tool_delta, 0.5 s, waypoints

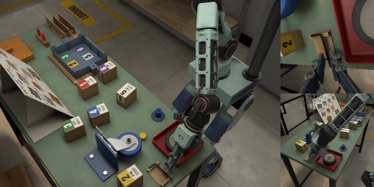R 114 976 514, -38 87 -33, 66 50 56, 14. Base. Camera 1025, 1 75 66, 100 -1 0

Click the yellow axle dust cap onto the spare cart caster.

R508490480499501494534
